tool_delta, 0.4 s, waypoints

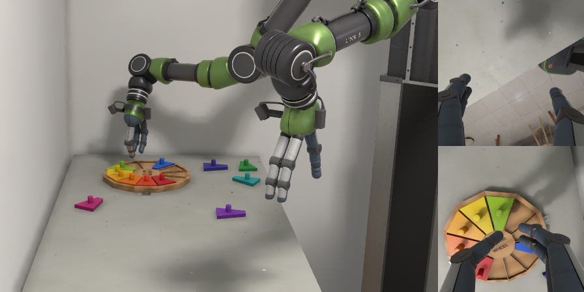R -225 607 2047, -2 99 10, 27 -9 96, 25, tips 0 -21 146, 12 21 146, -12 20 147. L 150 404 1202, 0 100 0, 56 0 83, 126, tips 0 75 145, 12 -74 147, -12 -74 147. Base. Camera 680, 1 28 96, 100 -3 0

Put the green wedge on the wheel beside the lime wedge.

R402558500477523409501t500499500m500500500 L500500500500500500500 B500500500
